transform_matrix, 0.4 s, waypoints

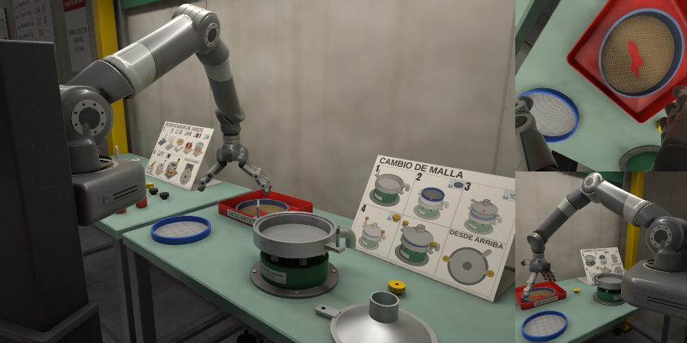R 697 -30 112, 1 -2 -100, 29 -96 2, 152, tips 0 -120 156, 30 119 160, 0 117 161, -30 117 161. Base. Camera -536 -652 542, 89 38 -25, 39 -92 -2
matrix: 0.957 0.289 0.011 0.697 0.289 -0.957 -0.020 -0.030 0.004 0.022 -1.000 0.112; gripper: 0.152; thumb: 0.000 -0.120 0.156; index: 0.030 0.119 0.160; middle: 0.000 0.117 0.161; ring: -0.030 0.117 0.161
base: 0.000 0.000 0.000

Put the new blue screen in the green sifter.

matrix: 0.957 0.289 0.002 0.580 0.289 -0.957 -0.016 0.059 -0.003 0.016 -1.000 0.102; thumb: 0.000 -0.120 0.155; middle: 0.000 0.119 0.160; ring: -0.030 0.118 0.160
